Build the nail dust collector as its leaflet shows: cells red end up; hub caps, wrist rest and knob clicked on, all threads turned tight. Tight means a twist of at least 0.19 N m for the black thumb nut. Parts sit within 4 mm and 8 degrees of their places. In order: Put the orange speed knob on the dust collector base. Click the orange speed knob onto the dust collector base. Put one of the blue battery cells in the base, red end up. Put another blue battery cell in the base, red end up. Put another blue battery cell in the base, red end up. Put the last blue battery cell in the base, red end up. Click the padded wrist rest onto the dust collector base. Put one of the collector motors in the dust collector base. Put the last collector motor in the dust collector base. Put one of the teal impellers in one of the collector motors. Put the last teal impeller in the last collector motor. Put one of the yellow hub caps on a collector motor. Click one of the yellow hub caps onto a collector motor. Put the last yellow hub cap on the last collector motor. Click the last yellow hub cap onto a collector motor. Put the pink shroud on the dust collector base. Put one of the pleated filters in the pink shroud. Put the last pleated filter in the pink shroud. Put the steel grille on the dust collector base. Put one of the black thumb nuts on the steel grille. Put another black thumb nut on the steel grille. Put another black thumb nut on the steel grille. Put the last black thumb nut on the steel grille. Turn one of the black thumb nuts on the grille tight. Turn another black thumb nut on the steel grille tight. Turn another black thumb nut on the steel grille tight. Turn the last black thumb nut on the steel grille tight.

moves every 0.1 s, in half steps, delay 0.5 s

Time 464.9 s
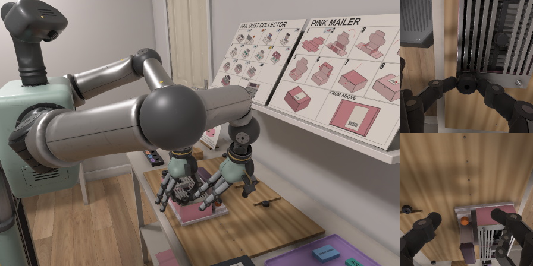C519 R522624449490595530406500467056t500462645i523602629m500535647r477602629e490538365 L482632463499600500593501537023t500522645i523419644m500481647r477422645e451533526

R566542581514508499500t500501500m500499500r500501499 L476482595492500498500t500513500i500487491m500487500r500483489
R558538574512506500500t500506499i500497502m500490498r500500499 L471486615490500497500t500513500i500491493m500488500r500487491
R539534551509506501500t500502500i500500499m500499500r500503497 L467488622492500498500t500513500i500493494m500488500r500492494
R521528527505504499500t500504499i500501499m500495499r500502498 L467486622492500498500t500511500i500493494m500489500r500496496
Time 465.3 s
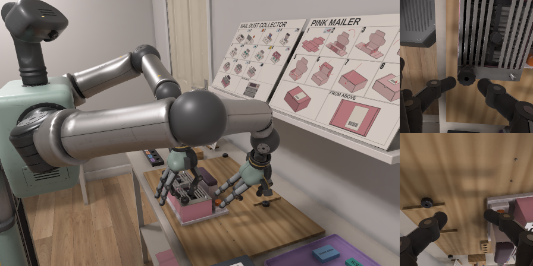C519 R536633466490591540404502472041t500468645i523602630m500527646r477602630e498544381 L481625466500600499593500537032t500526645i523415643m500476647r477418643e449529529

R508516507504502498500t500500501i500502498m500505502r500502498 L468486621492500498500i500494494e415498612
Rm500504501 L467488622493500496500i500496496r500498498
Ri500504496m500504501 L467488622493500496500i500496497r500496496
Ri500504496r500505495 L469488623492500498500i500498498r500496496
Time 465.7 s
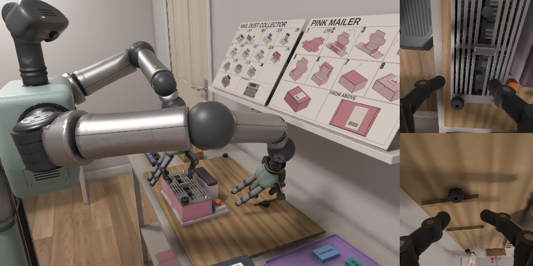C519 R549643482490587548403502476032t500472644i523599633m500522645r477598633e501553397 L476622489502600493593500537060t500540645i523403634m500462647r477400631e439528555

Ri500506494 L469488626492500498500i500496496
L470488622492500498500i500498498e394520560
R498498499i500506494 L470488617493500496500e397518548
Ri500504496 L471488611493500496500e409522536
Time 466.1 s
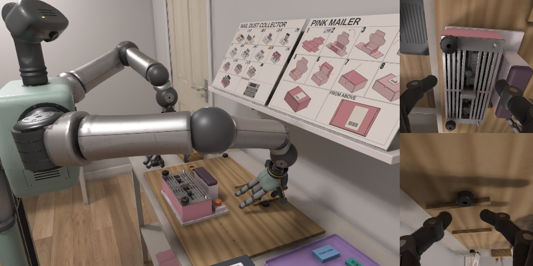C519 R550645483491586550403503477036t500472645i523598634m500526647r477597634e502555398 L469620515505599487593500537074t500546645i523401632m500455647r477401632e418529578

L477490586494500499500r500496496e436516522
L483494560
L493496528500500500500
hold
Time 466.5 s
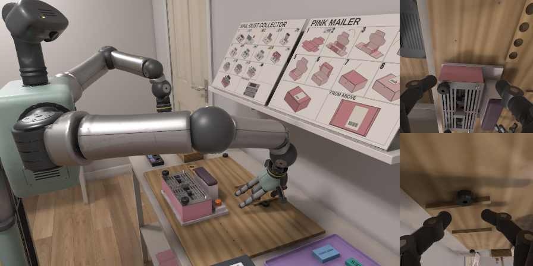C519 R550645483491586549403503477037t500472645i523599632m500526647r477598634e502555398 L463617542508598481593500537074t500547645i523397629m500455647r477401633e393534592

Ri500504496 Lr500496496
hold
hold
hold
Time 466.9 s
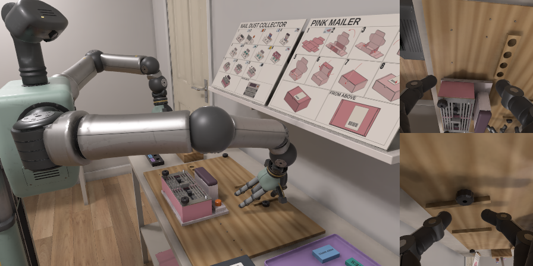C519 R550645483491587549403503477037t500472645i523598633m500526647r477598633e502555398 L459616556509597477593500537074t500547645i523397629m500455647r477402633e383537596

Ri500504496 Lr500496496
R499498497 L499498497
Ri500506494
hold
Lr500496496
Ri500504496
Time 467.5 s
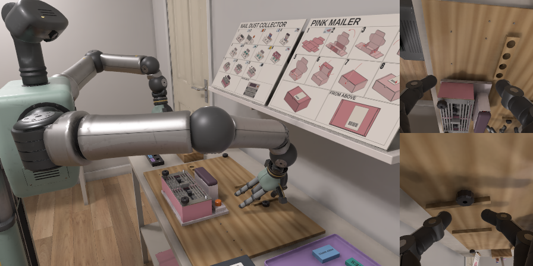C519 R550645483491586549403503477037t500472645i523598633m500526647r477598633e502555398 L459616555509597478593500537074t500547645i523397629m500455647r477402633e383536596

R497506501500498500500
R497522505500492500500i500504496
R497532505500492500500i500504496 Lr500496496
R498532503
R498522499
R498510499i500504496
R499500497
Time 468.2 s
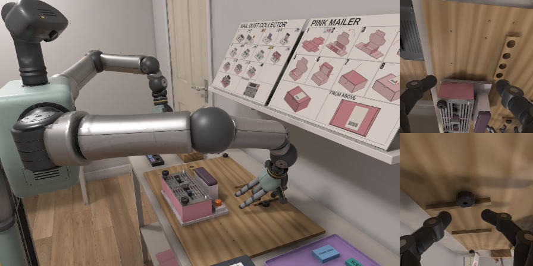C519 R550647483490587549403503474037t500472645i523599633m500526647r477598633e502556400 L459616555509597478593500537074t500547645i523397629m500455647r477402634e383536596

Lr500496497
hold
Rt500504500m500497500
Rt500506500m500495500 Lr500496496
